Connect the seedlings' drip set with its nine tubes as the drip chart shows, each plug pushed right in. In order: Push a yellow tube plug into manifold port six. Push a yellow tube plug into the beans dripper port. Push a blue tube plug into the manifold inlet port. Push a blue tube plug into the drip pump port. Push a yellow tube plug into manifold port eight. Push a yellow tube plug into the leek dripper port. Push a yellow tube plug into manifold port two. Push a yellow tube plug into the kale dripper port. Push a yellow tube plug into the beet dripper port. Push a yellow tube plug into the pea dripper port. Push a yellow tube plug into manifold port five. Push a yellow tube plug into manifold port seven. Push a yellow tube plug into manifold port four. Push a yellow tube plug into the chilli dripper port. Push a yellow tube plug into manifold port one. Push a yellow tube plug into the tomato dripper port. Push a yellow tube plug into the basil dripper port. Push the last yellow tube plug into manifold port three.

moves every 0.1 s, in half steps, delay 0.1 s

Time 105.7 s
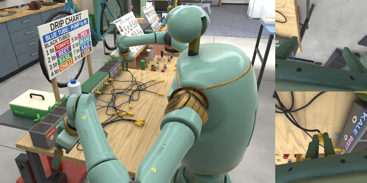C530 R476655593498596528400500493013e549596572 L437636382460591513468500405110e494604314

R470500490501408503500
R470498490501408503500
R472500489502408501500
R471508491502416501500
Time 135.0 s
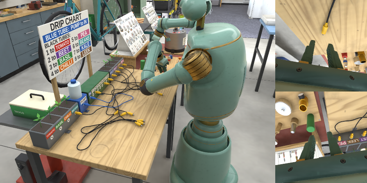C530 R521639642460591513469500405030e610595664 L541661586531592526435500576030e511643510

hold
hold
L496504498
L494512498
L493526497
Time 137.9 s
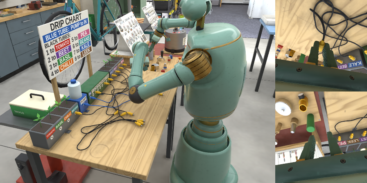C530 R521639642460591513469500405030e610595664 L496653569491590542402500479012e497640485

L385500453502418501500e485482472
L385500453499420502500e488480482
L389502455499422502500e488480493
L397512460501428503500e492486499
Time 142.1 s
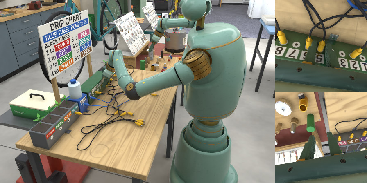C530 R521639642460591513469500405030e610595664 L446664554461591513469500405021e494634483

hold
L503488499
L505474498
L509452493500504500500
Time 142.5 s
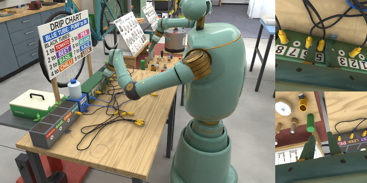C530 R521639642460591513469500405030e610595664 L446663554461591513469500405021e494634483

L515436485500512500516
L526448468500534500500
L535470447499558497500
L541490430499574497500
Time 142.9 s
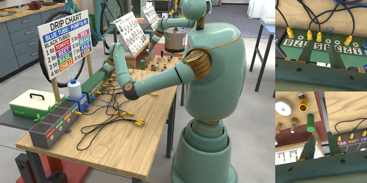C530 R521639642460591512470500405030e610595664 L451652549464591520451500413037e491631478

L546500424498586499500
L550504421496592498500e524520408
L550504419496592498500e526516420
L551504417496592498500e524506426
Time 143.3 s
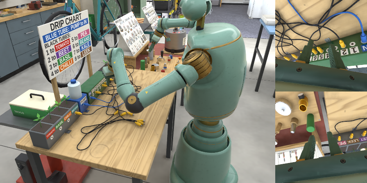C530 R521639642460591513470500405030e610595664 L461651532484592536408499460037e495635457

L553506418496592498500e521498433
L552506420496592500500e520492441
L550504419496592500500e517486448
L551504417496592500500e513480451
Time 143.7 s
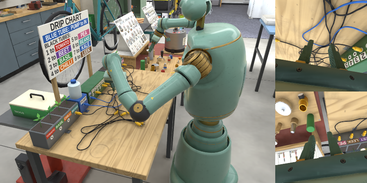C530 R521639642460591513470500405030e610595664 L472653515509593536404499528037e500636442

L551506417495592502500e513470447
L550506419497592503500e511450442
L550504419497592501500e510438439
L551504417497592501500e513434443
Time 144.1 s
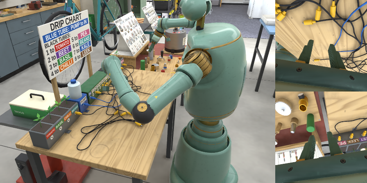C530 R521639642460591513470500405030e610595664 L483653497527594520444499583037e503629430

L549504416497592503500e517436447
L550502415497592503500e525440450
L551504417497590501500e530448454
L545506426499584502500e533460457
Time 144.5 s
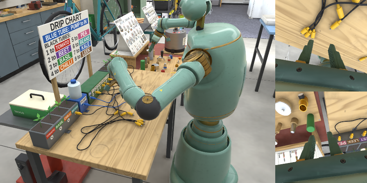C530 R521639642460591513469500405030e610595664 L494654479531595497510500600037e507616418

L537510435499572502500e535474462
L524522456500548500500
L516534476500524500500
L508532490498510499500
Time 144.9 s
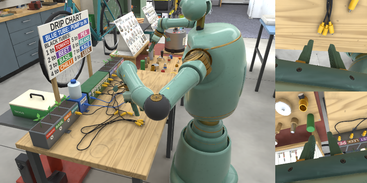C530 R521639642460591513469500405030e610595664 L500658467526595484552500585037e514610410

L502520496
L500510500500500500500
hold
hold
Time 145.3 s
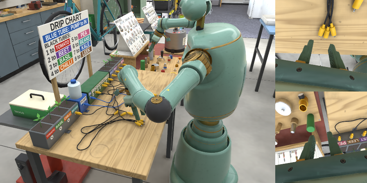C530 R521639642460591513469500405030e610595664 L501662466526595483555500584037e515612410

hold
L508502497
L513510495
L517524494500498500500
L517536494
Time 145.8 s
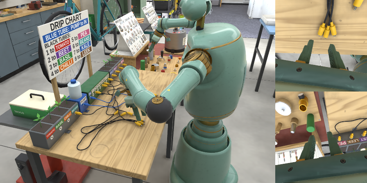C530 R521639642460591513469500405030e610595664 L502663466526595483554500584037e516612409

L510542497
L503540499
L500526500
L500514500
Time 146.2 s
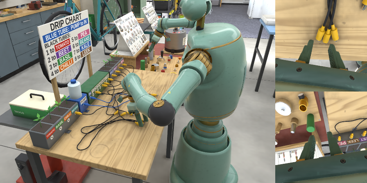C530 R521639642460591513469500405030e610595664 L505672465526595483554500584037e518615408

L497506501
L496500505
L491498507
L485500509
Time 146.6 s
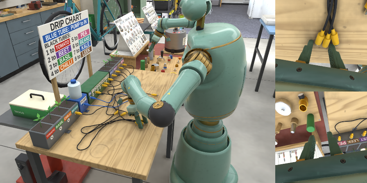C530 R521639642460591513469500405030e610595664 L504674466526595483554500584037e518617409

L488500508
L491500505
hold
hold
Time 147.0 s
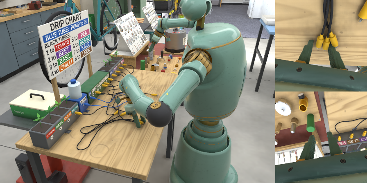C530 R521639642460591513469500405030e610595664 L501674467526595483554500584037e516618411

L500500500500500500485
hold
hold
hold
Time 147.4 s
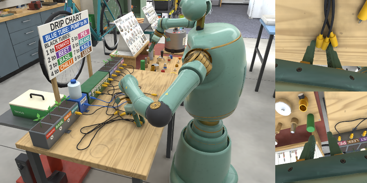C530 R521639642460591513469500405030e610595664 L501674467526595483554500584027e516618411

hold
L500500500500500500506
hold
hold
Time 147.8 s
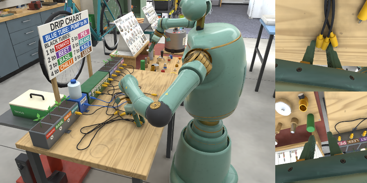C530 R521639642460591513469500405030e610595664 L501674467526595483554500584027e516618411

hold
hold
hold
hold
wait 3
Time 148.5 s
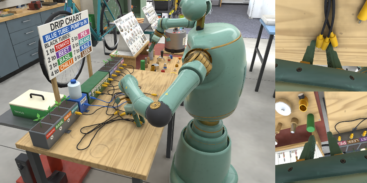C530 R521639642460591513469500405030e610595664 L501674467526595483554500584027e516618411

hold
hold
hold
hold
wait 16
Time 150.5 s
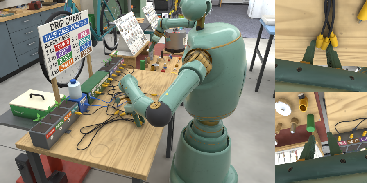C530 R521639642460591513469500405030e610595664 L501674467526595483554500584027e516618411

hold
hold
hold
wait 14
L503490499
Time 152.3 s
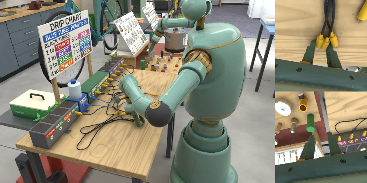C530 R521639642460591513469500405030e610595664 L501674467526595483554500584027e516618411

L503480499
L502468501500498500500
L504462506500494500500
L510474523500478500500
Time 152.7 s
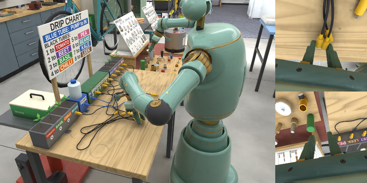C530 R521639642460591513469500405030e610595664 L501669468526595484553500585026e516616411

L520490545500456500500
L530496569501436498500
L538498582503424499500
L533500574502430501500
